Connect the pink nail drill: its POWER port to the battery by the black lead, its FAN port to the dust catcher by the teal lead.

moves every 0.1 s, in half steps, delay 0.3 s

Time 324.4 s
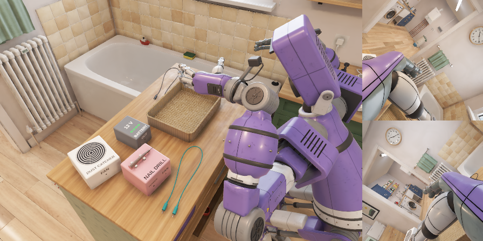C545 R593635490422501437437499578096t515488623i521606624m504606625r487607622e694694495 L516600404490510599598486511096t515512623i521394624m504394625r487393622e535647310

hold
B500500503
B501499510
B503497521
B505495533
B506494543
B507493552
B509492561
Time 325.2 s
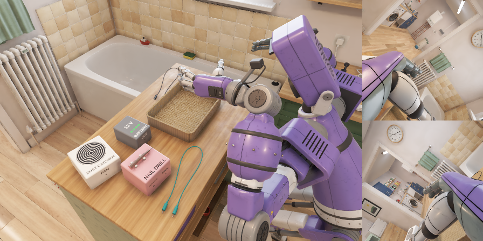C545 R588635489426501433433499574096t515488623i521606624m504606625r487607622e688694499 L515600399485510598598486517096t515512623i521394624m504394625r487393622e539647306

B510491568
B511490573
B511489579
B512489583
B512489582
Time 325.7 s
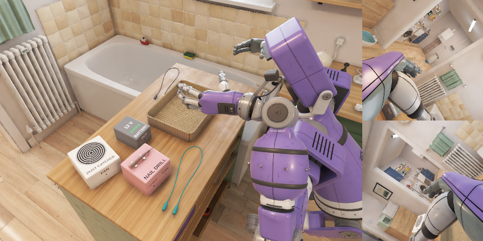C545 R566635482443501418418499557096t515488623i521606624m504606625r487607622e662693515 L515600378464510593592486537096t515512623i521394624m504394625r487393622e559647293

B512489584
B512489582
B512490581
B511490576
B510491570
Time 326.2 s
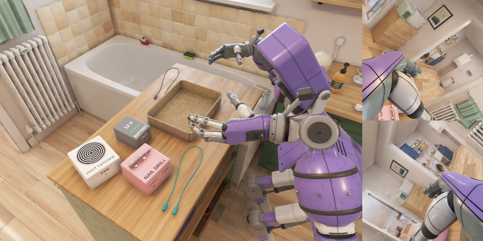C545 R540635466469501405405499531096t515488623i521606624m504606625r487607622e622693525 L522600352438510578577486563096t515512623i521394624m504394625r487393622e589648283

B509491563
B508493555
B506494545
B505495536
B503496525
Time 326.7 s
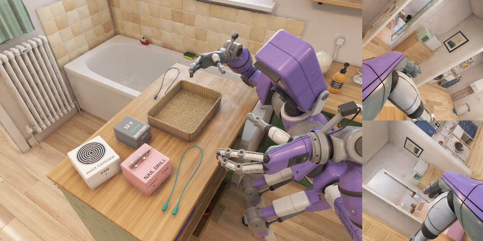C545 R523635448493501400400499507096t515488623i521606624m504606625r487607622e588693524 L533600332421510560559486580096t515512623i521394624m504394625r487393622e615647282

B502498514
hold
hold
hold
hold
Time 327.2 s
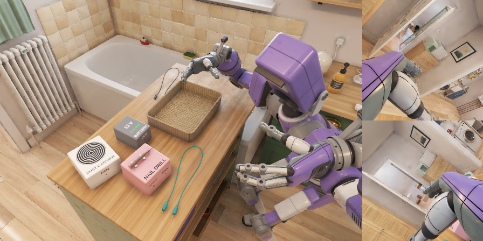C545 R518635441501501400400499499096t515488623i521606624m504606625r487607622e577694522 L538600326416510554552486584096t515512623i521394624m504394625r487393622e623647283

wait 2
Rm500499500
Ri498500500m500488501r500494501
Ri496500500m500457488r500467498
Ri495500500m502442464r502439474
Rm502457455r502445453
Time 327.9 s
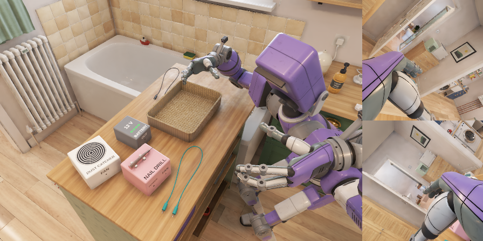C545 R518635441501501400400499499096t515488623i521606624m504603626r487605622e577694522 L538600326416510554552486584096t515512623i521394624m504394625r487393622e623647283

Ri498500500m502481466r505471451
Rr502493473
Rm500498493
Rm500500495r500500495
R493508509504500500500t500505501i500495501m500500497
